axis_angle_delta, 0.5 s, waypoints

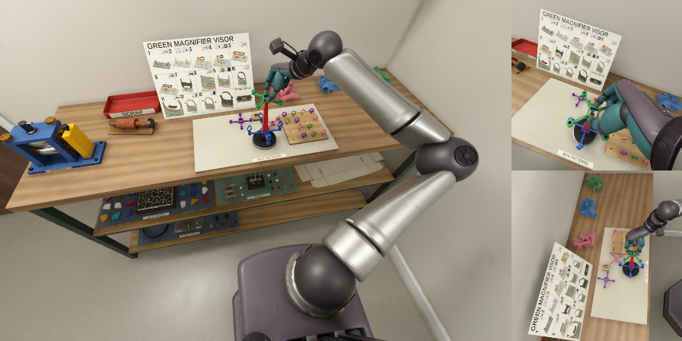R 593 26 229, -2 41 -91, 100 6 0, 12, tips 15 27 124, 15 64 126, 7 44 64, -10 43 57, -22 41 52. Base. Camera 14 143 642, 57 -8 -82, -13 -99 0

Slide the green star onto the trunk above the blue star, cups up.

position: 0.3 0.0 -6.1; rotation: 0.61 0.79 0.01 6.2; gripper: 0.0; thumb: 0.0 0.6 -0.1; index: 0.1 -0.6 -0.1; middle: 0.0 0.1 0.0; ring: 0.0 0.0 0.0; little: 0.0 0.0 0.0
base: 0.0 0.0 0.0
